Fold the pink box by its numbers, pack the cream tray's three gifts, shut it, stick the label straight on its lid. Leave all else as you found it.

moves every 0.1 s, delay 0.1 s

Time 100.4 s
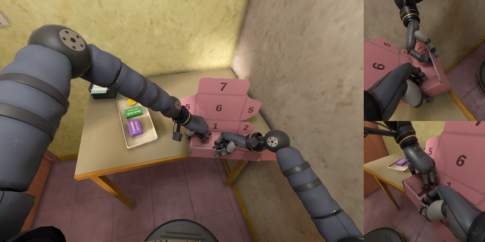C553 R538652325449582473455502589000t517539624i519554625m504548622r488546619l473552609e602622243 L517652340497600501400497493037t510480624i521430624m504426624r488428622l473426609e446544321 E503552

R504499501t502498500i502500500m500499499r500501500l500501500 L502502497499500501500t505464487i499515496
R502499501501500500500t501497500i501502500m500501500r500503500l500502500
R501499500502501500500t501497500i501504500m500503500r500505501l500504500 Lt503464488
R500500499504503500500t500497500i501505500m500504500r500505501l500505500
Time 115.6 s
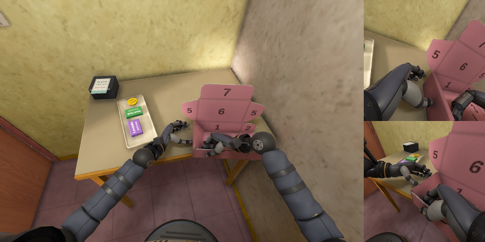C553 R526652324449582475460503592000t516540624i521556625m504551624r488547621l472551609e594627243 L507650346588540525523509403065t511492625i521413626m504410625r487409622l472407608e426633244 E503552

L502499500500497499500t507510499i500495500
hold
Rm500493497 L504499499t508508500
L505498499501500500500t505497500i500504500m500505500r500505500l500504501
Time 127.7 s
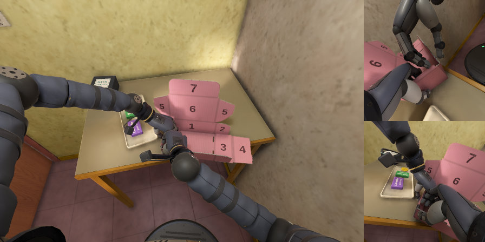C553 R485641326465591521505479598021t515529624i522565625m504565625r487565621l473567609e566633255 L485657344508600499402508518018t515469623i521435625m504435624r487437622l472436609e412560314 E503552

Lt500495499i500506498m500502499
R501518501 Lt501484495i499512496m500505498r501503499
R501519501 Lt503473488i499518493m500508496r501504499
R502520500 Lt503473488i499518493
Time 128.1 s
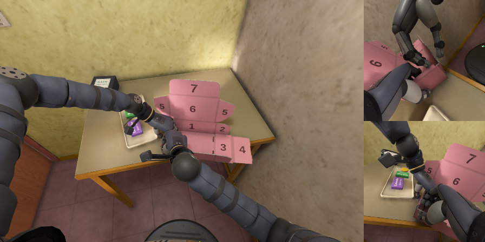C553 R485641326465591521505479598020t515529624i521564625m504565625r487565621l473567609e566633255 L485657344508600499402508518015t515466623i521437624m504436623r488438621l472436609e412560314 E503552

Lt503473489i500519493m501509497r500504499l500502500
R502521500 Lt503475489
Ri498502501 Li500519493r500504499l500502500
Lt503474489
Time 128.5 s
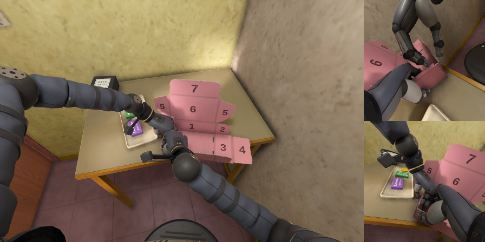C553 R486641326465591522505479598020t515529624i521564625m504565625r487565621l473567609e567633254 L485657344508600499402508518011t515464622i522438624m505438623r488439621l472438609e412560314 E503552

hold
Lt502480492i499514495m500506498
L501502500t501493498i499505499m500502500r500501500
Lt500501500i500499500m500499500r500499500l500499500
R502520500i499503501 L502502500t500502500i500498500m500498500r500498500l500497500
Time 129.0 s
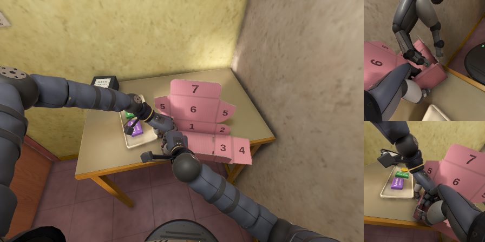C553 R486641326465591522505478598020t515529624i521564625m504565625r487565621l473567609e567633254 L485657344508600499402508518014t515466623i521437625m505438624r487439621l472438609e412560314 E503552

L502502501t500502499i500497499m500497499r500497500l500496500
R503520501 L502502501i500497500m500497500r500497500l500496500
L503502501t501500500m500498500
Lt501499500
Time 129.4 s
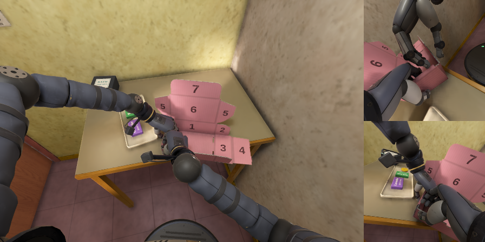C553 R486641326465591522505479598021t515529624i521565625m504565625r487565621l473567609e568633254 L486657344508600499402508518022t515471623i521433625m504434624r487435621l472434609e413560315 E503552

Li501500500r500499500
L501502502t501497499
Ri498502501 Lt501496499
hold
Lt502495499i500501499
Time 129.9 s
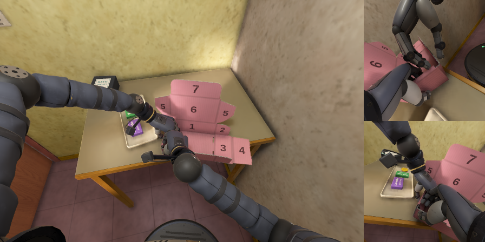C553 R486641326465591522505479598021t515529624i521565625m504565625r487565621l473567609e568633254 L487657343508600499402508518024t515472623i522433625m504433624r487434621l472433609e413560315 E503552

R503520501 L500501502t501503501i499498500m500501501r500501500
Ri498501501 L500497503t501496500i498502500m500499501r500502500l500501500
L499493503t502482495i498509498m500503499
L499491504t503469488i499516495m500507497
L500492504t503469487i500516495
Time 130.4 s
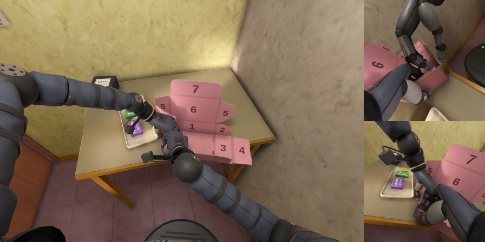C553 R486641326465591522505479598021t515529624i521564625m504565625r487565621l473567609e568633254 L486655343507600499402508518013t516466622i520439623m504437623r487436621l473434609e412558314 E503552

R502519500 L502493503t503472488i500513496m500506499r500503500l500503500
R502517500i498503501 Lt503478490i499514495m500507498r500504500l500504500
R501511500 Lt503478490i499515495m500509498r501505498l500502500
R501503500496499498500e501498506 Lt503476489i499515495m500509498r501506498l500502500
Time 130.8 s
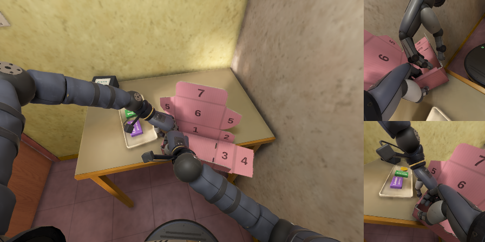C553 R487641325466592520505480598020t515529624i520564625m504565625r487565621l473567609e567633254 L486654343508600499402508518004t515460621i520442623m504440623r488438622l472436609e412558314 E503552

R505498500496497501500i499503501 Lt503475488r500504499l500502499
R509496500496495506500 Lt504473487i500516494m500509497
R511498499496492510500i501502500 L500499500i500517493l500502500
R512503498496491512500t500501500i502497499r500498500l500498500 Lt503474487m501510496r500503499l500501500
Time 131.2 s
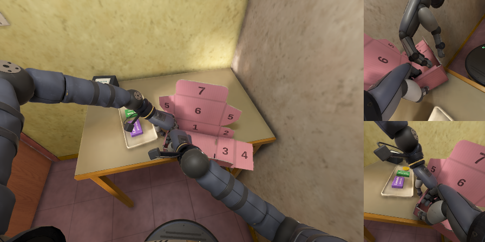C553 R489640324458590513499485599022t515529624i519567626m504565625r487565621l473567609e574631254 L486652343508600499402508518003t516460622i521442625m504441624r487439621l473438609e412557313 E503552

R509511499496493511500t500505499i502494499m500498500
R505519500495496508500t500501500i501498500m500499500
R501525501495498504500t500505499i500497499m500498499
R499525501495498501500t500501500i500497500m500497500r500497500l500496500
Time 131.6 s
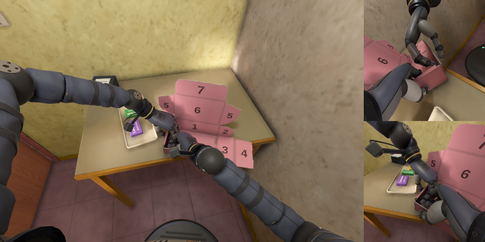C553 R491647324447585503493492599016t515532624i521563625m504563625r487563621l473565609e582630251 L486653343508600499402508518003t516460622i521442625m505441624r487440621l473438609e412557313 E503552

R498518501497498500500t500503500i500495500m500495500r500496500l500495500
R498509502498497501500r500496500l500495500
R498504501498496501500t500503500i500495500m500495500r500496500l500495500
R499503501499496500500t500503500i500501500m500495500r500496500l500495500
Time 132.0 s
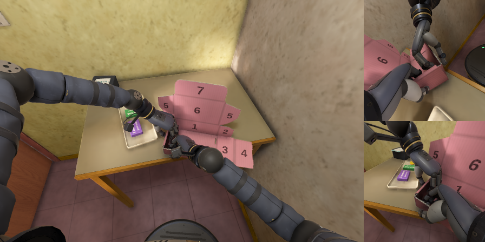C553 R491652324446584497489496599008t515535624i521558626m504558625r487558621l473559609e583629253 L486653343508600499402508518003t516460622i521442625m505441624r487440621l473438609e412557313 E503552

R498502501t500503500i500501500m500495500r500495500l500494500 Lt501474487l500501500
R498502500499498500500t500503501m500495500r500495500
Rt500503500m499500500r500495500
R501501500t500504500m500501500 L501500500
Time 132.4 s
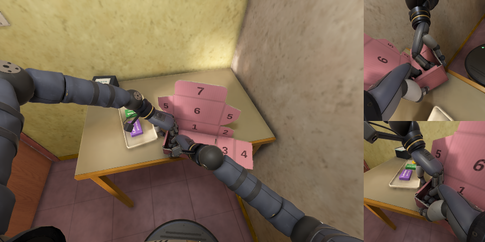C553 R490653325446584495486497599003t515539625i521559626m504554626r487552621l473553609e584629255 L486653343508600499402508518003t516460622i521442624m505441624r487440621l473439609e412557313 E503552

R504501501498498501500t500507498i500495499m500497499r500497500l500498500 L504500501500499500500
R509501503496497501500t502520492i499488496m501492497 L508500501500498500500
R511501504495496501500t503529485i499483493m501489495e515490513 L510500502500498500500m500510495
R511501504496496501500t503525488i499486494m501491496 L510499502500498500500
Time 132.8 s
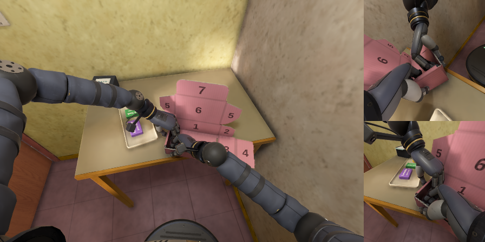C553 R493653325445583489482501598000t516542624i521557625m504554625r487550622l473552610e588626258 L489653344508600499402508516003t515460622i521442624m504442624r487440621l472439609e414557314 E503552

R508501503496496501500t503527486i499485494m501490495r501496498 L508498501500498500500
R505501502t503530484i499484493m501489495 L505498500
Rt503532482i499483492m500488494
Rt502532482
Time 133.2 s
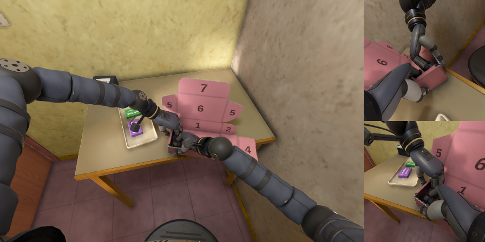C553 R496652326445582485479503598000t517541624i522556625m504553625r488548621l473551609e591624260 L491653345508600499401508514003t515460622i521442624m504442624r487441621l473439609e415557315 E503552

hold
Ri499484493m502490495
L501499499500500499500t500480491i499513495m500508496
L502498499499499497500t500493498i500504499m500503499r500501500
L502497499498498494500t500501500i500499500m500499500r500499500l500499500
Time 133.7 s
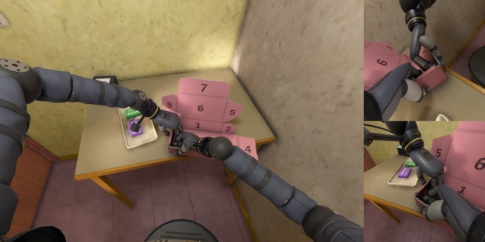C553 R496653326445582486479503598000t517541623i523556625m504553625r488548621l473551609e591624260 L491653344508600499401508514004t515461622i520442624m504442624r487441621l473439609e415557315 E503552

L503497499498497492500t500501499i500497500m500497500r500497500l500498500
L503497499499497492500t500501499i500496500m500496500r500496500l500496500
L502497500499497492500t500499499i500496500m500496500r500495500l500495500
L502496500499497492500t501502499i500495500m500496500r500495500l500495500
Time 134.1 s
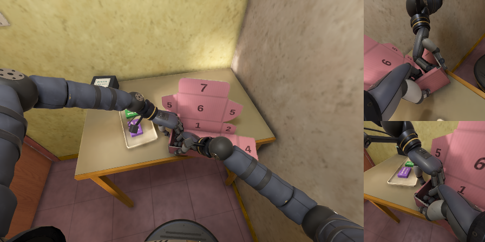C553 R496653327445583485479503598000t518541623i524556625m504553625r488548621l473551609e591624260 L492652344518598497402518510014t515468624i520440625m504439624r487438621l473437609e411562312 E503552

L502496500498496491500t501511500i500488501m500488501r500489500l500488500
L501496499497496489500t500514500i500487501m500487501r500488501l500488500
L500496499497496486500t500513500l500491500
Rt500529485i496486493 L499496500497496484500t500507500l500496500
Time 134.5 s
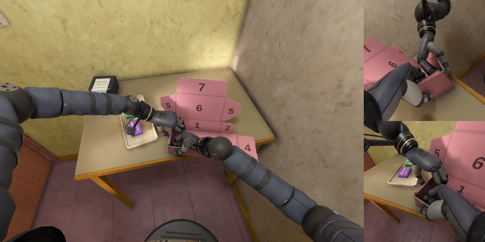C553 R496653326445582485479504598000t518541623i524555625m505552625r488548621l473551609e591624260 L494650344532595496405532504038t515481624i520428626m504427625r487427621l473425609e406568309 E503552

Rt498522490i496489496m500492497r500499500 L498496500497496484500t500500501i501498500
L498495500497496484500t500497500m500499500
Rt500526488i499488495m500491496 L498495500496496483500t500497500i500499500
Rt501529485i500486494m501490495 L498495500496496483500t500502500i500496500m500495500r500495500l500496500
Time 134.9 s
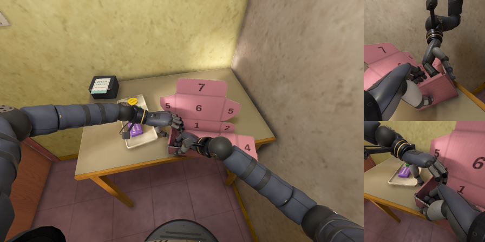C553 R496653326445582485478504598000t516541624i520555625m504552625r487548621l473551609e591624260 L494647344556583494417556496048t515486624i521423626m504423625r487423622l473421609e400582300 E503552

Rt502532482i500484492m501489494 L498495500496494484500t500503500i500494500m500494500r500494500l500494500
Ri499484493 L498496500495492486500t501502500
L498498501492489489500t501500500
Rt500525488i498488495m502492496 L498498502491487492500t502499500
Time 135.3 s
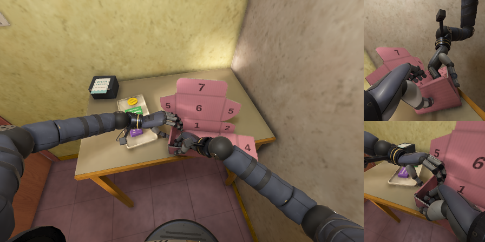C553 R496653326445582485479504598000t516541623i521555625m503552625r487548621l473551609e591624260 L493645344573568496433572484059t514492624i521417626m504417625r487417622l473415609e398591294 E503552

L498498503490486493500t502498500
Rt501529486i500486494m502490495 L498499503490485492500t503497500
Rt502532483i500484493m501489494 L498499502490485492500t503496500
L497499501490485492500t503495500
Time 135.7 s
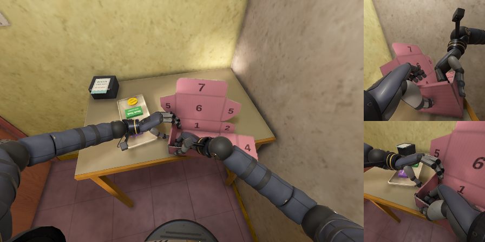C553 R496653326445582485479504598000t516541624i520555625m505553625r487548621l473551609e591624260 L492644346581559503447575460061t514493624i521417626m504417625r487417622l473415609e395596287 E503552

L498499501489485493500t503494500
L498500502489485493500t504496500i500498500m500498500r500497500l500499500
L498500502488487492500t505495501
L498501502487488493500l500499500
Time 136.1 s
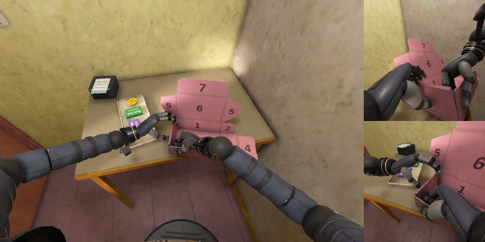C553 R496653326445582485479504598000t517541624i521555625m506553625r487548621l473551609e591624260 L491644347584552512464572441061t513493624i521417626m504417625r487416622l473414609e393600280 E503552

L498502502486488493500t506495501l500499500
R499500499499499501500 L498503502485488493500l500499500
L499503501485489493500t507495500
R498500500 L499503501485489493500
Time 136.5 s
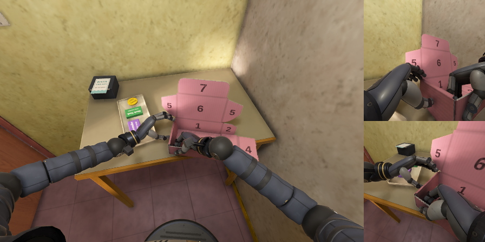C553 R496653326445582485478504598000t517541624i521556625m506553625r487548621l473551609e591624260 L488645349587546518485559421061t513491625i521415626m504415625r487414622l473413609e392606271 E503552

L499503501485489493500t507496500
L499503501485490493500t507502500i500496500m500496500r500496500l500499500
L499503502485491494500t507508500i500492500m500492500r500492500l500495499
L500503503485493494500t507509500
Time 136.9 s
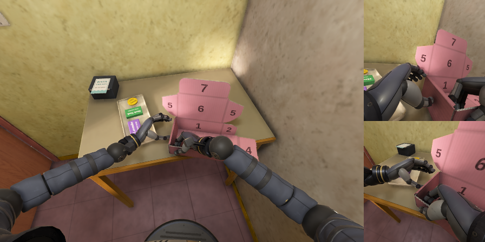C553 R496653327445582485479504598000t517541624i521556625m506553625r488548621l473551609e591624260 L487646350588543521501543410060t514490624i521414626m504414625r487413622l473412609e393611264 E503552

L501504503486495495500t507509500
L502504503487496496500t507509500l500498499
Rt500531483i499485493m499488494 L502504503487496496500t507508500
L503504503488498496500t506510499i500497500m500497500r501497500l500497499
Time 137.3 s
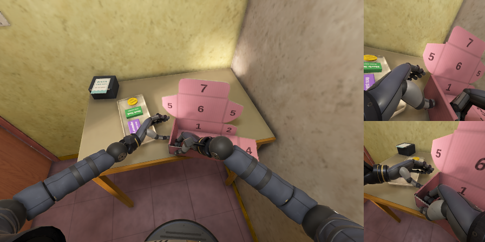C553 R496653326445582484479504598000t517541624i521555625m506553625r488548621l473551609e591624260 L485648352589541520511524403074t515497625i521408626m504408625r487407622l473407608e396615260 E503552

L506503504491501497500t506513498i500494499m500493500r501494500l499494498
R498500500 L507502505494504498500t506513498i500494500
L510501504496507499500t506512498
Rm502491495r500501500 L506501504498508500500
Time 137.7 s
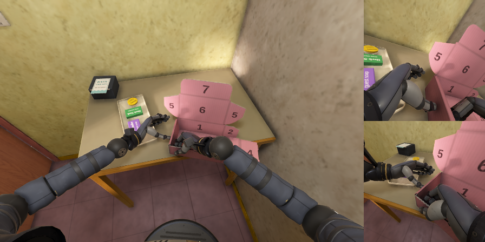C553 R496653326445582484479504598000t516541624i521556625m503551625r488547621l473551609e591624260 L486649354591539512509509401090t516506624i521401625m503401625r488401622l472401605e393608270 E503552

L503501503499506500500
L502501502499504500500
Rm500489494r501498499 L503501501t503501500
Lt502500500
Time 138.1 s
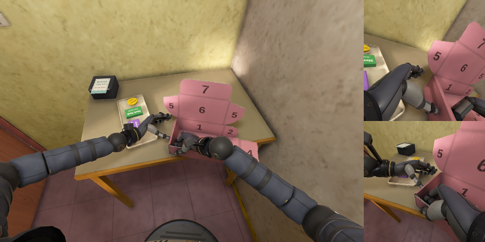C553 R496653326445582484479504598000t517541624i521556625m505552625r488548621l473551609e591624260 L487649355592539504501508400096t518512623i521401626m503401625r488401622l472401605e391599280 E503552

Lt501498501
L502500499t501496501
L503500499500501500500t499494502m501500500r500501500
L506500500500507501500t498490502i499502500m501502500
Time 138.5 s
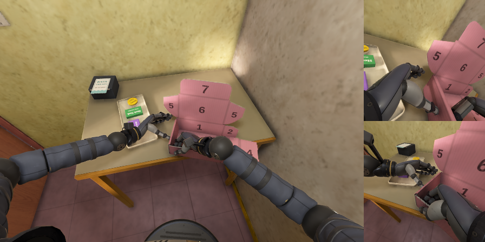C553 R496653326445582484479504598000t516541623i521556625m504552625r488547620l473551609e591624260 L487649355592539503500508400095t518511623i521401626m504401625r488401622l472401605e392598281 E503552

L509500502500514501500t498483503i499506501m500504500
L511501503500517501500t499476503i500510502m500506501
L511501502500519501500t501480501m500505500
Rt499531483m501490494 L510500500500518501500t501506499i500495499m500497500
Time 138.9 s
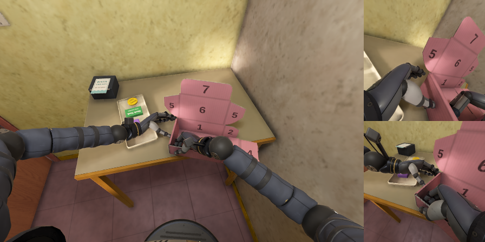C553 R496653327445582485479504598000t516541623i521556625m504552625r489546620l473551609e591624260 L490650354590540482477508403070t513493626i521410627m504407626r488402622l472401605e398585297 E503552

L509499499500516501500t502512498i500492498m500501500l500501501
L507500498500513501500t501503498i500492498m500505500r500509500l501508504
L504500497500508501500t502494499m500511500r500511500l501509504
R499500500500500500500 L501500496500504501500t502491500m500505500r500511500l500507503
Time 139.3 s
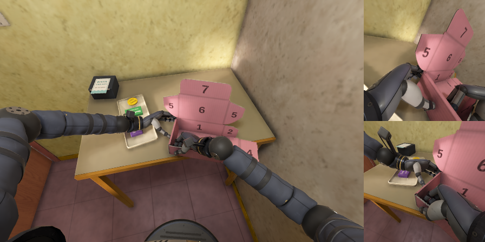C553 R496653326445582484478504598000t516541623i521556625m502551624r489546620l473551609e591624260 L493650353585541466459507409078t513499624i521401625m504410625r488409622l473408608e405580305 E503552

R499500500500502500500 L501500496501503500500t502495500m500500499r500504500l500505501
R499500500500503500500 L501500496501503500500t502495500r500502500
R500499500500504500500 L501500495500502500500t501496500m500501500
R500499500500505500500 L501500495500502500500t501491500i500506501m500503500r500497500l500495499
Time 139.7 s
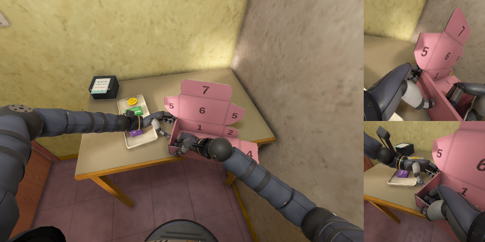C553 R496653326445582487483504598000t516541623i521556625m502551624r488547620l473551609e590625258 L493649352583541463456508410076t514494624i521400625m504406625r488413622l473413609e406580305 E503552

R500499501500505500500 L501501495500503500500t502477498i500514502m500508500
R499499501500504500500 L501501496t503465494i500521502m501512499
Rt499531484m502491496r500497499 L501501497500502501500t504467493i499518501m501511499r500504500
Lt505472493i499521499m500515499l500503501
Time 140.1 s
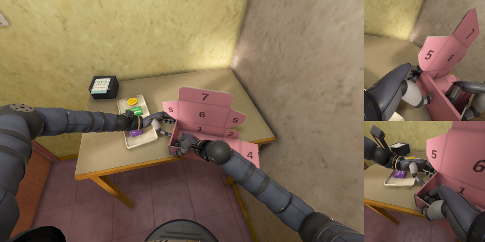C553 R496653326444582490488505599000t515541624i521555624m503551624r488547620l473551609e588626256 L492650351582541460453508412051t511474622i521407626m504410625r488411622l473408608e406579306 E503552

Lt506484496i499518499l500508501
Rt500532483i499487494r500499499 Lt505495500i500513499m500512499r500502500l500508501
L503501495t505501501i500508499m500508499
Lt505505502i500506500m500506500
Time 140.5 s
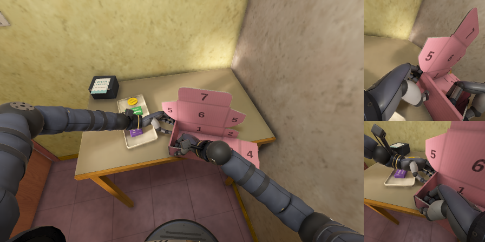C553 R496653325444582489488505599000t515540624i520554624m503551625r488547620l473551609e588626256 L492649352581542459452508412044t510471622i521411626m504414625r488415622l473417609e406578306 E503552

Ri500488495r501497499 Lt505508502i500503500
Rt500529486i500489496m501493496 Lt505510502i500502500m500504499
R499499503502501500500t499514494i500495498m501497498r500499499 Lt505510502i500501500m500504499
R499499504505501499500t500499500i499500500m500501500r500501500 Lt504508501
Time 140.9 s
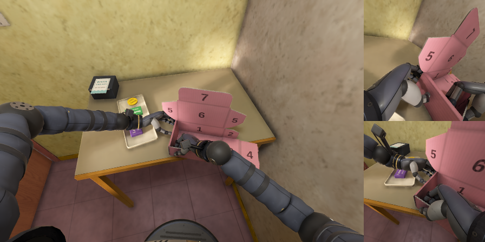C553 R496653326444583490488504599000t515540624i521555624m503551624r488546620l473551609e588627256 L492649351581542460453508412052t511479623i521410625m504413625r488415622l473417610e406579306 E503552

R499499505506501498500t500499500i499502500m500502500r499503500l500502500 Lt504506501
R499500505506500497500t500499499i500504500m499504500r500504500l500504500 Li500502500
R499501504506500497500t500500499i500506500m500505500r500505500l500505500 Lt503503501m500504500
R499501503507501497500t500495499i500514502m500513501r500514501l500513500 Li500501500
